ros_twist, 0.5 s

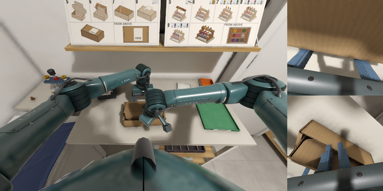R 389 -33 82, 25 2 -97, -72 67 -17, 13. L 532 4 45, -8 1 -100, -5 100 1, 90. Base. Head 0 46. Camera 110 0 540, 70 0 -72, 0 -100 0

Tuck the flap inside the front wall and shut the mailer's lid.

right_twist: {linear: {x: -0.004, y: 0.000, z: -0.005}, angular: {x: 0.00, y: 0.05, z: 0.00}}
right_gripper: {position: 0.014}
left_twist: {linear: {x: 0.006, y: 0.007, z: 0.049}, angular: {x: -0.05, y: -0.08, z: 0.01}}
left_gripper: {position: 0.050}
cmd_vel: {linear: {x: 0.000, y: 0.000}, angular: {z: 0.000}}
head: {pan: 0.00, tilt: 0.00}
